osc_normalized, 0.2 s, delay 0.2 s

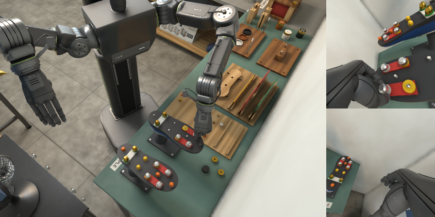R 433 -368 476, 0 0 -100, 100 0 0, 81, tips 13 -10 103, 18 89 104, 3 90 105, -11 90 102, -24 88 86. L 600 33 198, -1 2 -100, -78 62 2, 10, tips 13 -24 104, 14 -56 106, 5 -37 53, -8 -36 48, -18 -35 43. Base. Camera 891 -315 1015, -47 30 -83, 52 85 2

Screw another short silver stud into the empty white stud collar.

[0.000, 0.000, 0.000, 0.000, 0.000, 0.000, -1.00, 0.000, 0.000, 0.000, 0.000, 0.000, 0.000, 0.000, 0.000, 0.000, 0.000, 0.000, 0.000, 0.000, 0.000, 0.000, 0.004, 0.003, 0.004, 0.013, -0.002, 0.658, 0.67, -0.001, 0.004, 0.006, 0.000, 0.000, 0.000, 0.000, 0.001, 0.031, 0.000, 0.000, 0.000, -0.002, 0.005, 0.017, 0.000, 0.000, 0.000]
